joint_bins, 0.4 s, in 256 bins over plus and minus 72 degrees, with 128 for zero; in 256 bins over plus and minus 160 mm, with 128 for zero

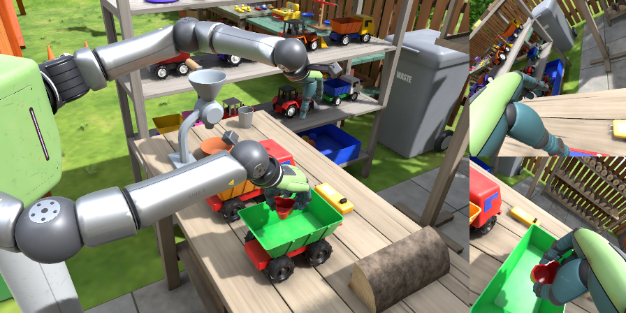R joints 84 -7 -82 49 85 -49 3, 641 219 187, -4 16 -99, 60 79 11, 30, tips 15 20 125, 21 58 125, 4 72 125, -13 61 122, -27 62 109. L joints 108 51 -106 74 -125 99 -83, 628 513 298, 3 17 -99, -17 -97 -17, 93, tips 15 8 124, 21 -101 126, 4 -100 126, -13 -101 121, -28 -100 104. Camera 778 -416 731, -31 77 -55, 93 38 0

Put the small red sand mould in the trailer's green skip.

122 126 127 125 125 132 125 42 128 128 128 128 128 128 128 128 128 128 128 128 128 128 128 128 128 128 128 128 128 128 248 128 128 128 128 128 128 128 128 128 128 128 128 128 128 128
